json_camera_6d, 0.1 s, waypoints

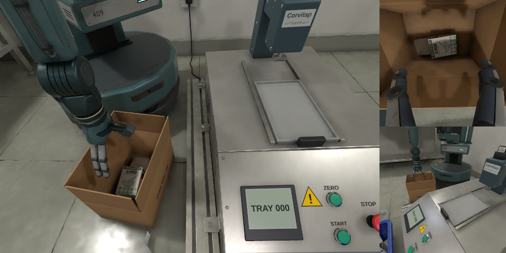R -196 65 500, 6 67 74, -20 74 -65, 106, tips 0 -64 123, 10 63 123, -10 63 124. Camera 614, -5 -67 -74
{"arm": {"position": [-0.196, 0.065, 0.500], "rotation": [0.979, 0.110, -0.173, -0.197, 0.738, -0.645], "gripper": 0.106, "thumb": [0.000, -0.064, 0.123], "index": [0.010, 0.063, 0.123], "middle": [-0.010, 0.063, 0.124]}}

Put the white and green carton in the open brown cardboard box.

{"arm": {"position": [-0.201, 0.006, 0.435], "rotation": [0.979, 0.110, -0.173, -0.197, 0.735, -0.648], "gripper": 0.106, "thumb": [0.000, -0.064, 0.123], "index": [0.010, 0.063, 0.124], "middle": [-0.010, 0.062, 0.124]}}
